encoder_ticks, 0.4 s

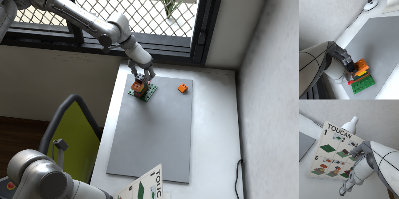R joints 98 27 -62 87 -116 95 -104, 601 99 1030, 0 0 -100, 100 0 0, 104, tips 9 -10 133, 25 112 135, 7 113 135, -11 113 131. L joints 36 112 -56 102 118 -31 -16, 507 648 895, 0 0 -100, -98 19 0, 27, tips 15 -29 134, 25 -72 135, 7 -72 135, -11 -46 60. Torso joints 606. Base. Camera 773 -36 1764, -18 55 -81, 94 33 1
3169,2357,1340,3040,726,3133,870,104,9,-10,133,25,112,135,7,113,135,-11,113,131,2454,3324,1412,3213,3391,1690,1871,27,15,-29,134,25,-72,135,7,-72,135,-11,-46,60,606,0,0,2048

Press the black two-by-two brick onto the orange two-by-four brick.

3169,2359,1341,3044,726,3134,871,104,9,-10,133,25,112,135,7,113,135,-11,113,131,2455,3327,1414,3216,3390,1685,1874,31,15,-26,134,26,-75,135,7,-75,135,-11,-46,61,606,0,0,2048
